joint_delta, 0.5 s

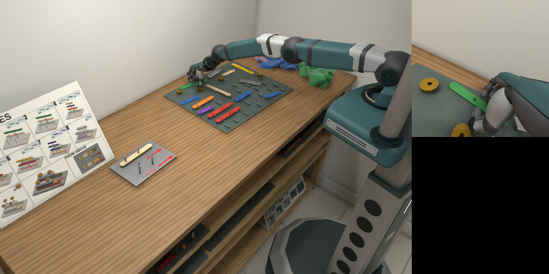R joints -13 92 25 24 20, 828 207 4, 1 21 -98, 100 -4 0, 17, tips 17 24 106, 17 69 108, 6 44 74. Torso joints 719. Base. Camera -382 1073 924, 60 -48 -64, -60 -80 3

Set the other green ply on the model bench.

R500505493503500491t500505500i501492500m500500500
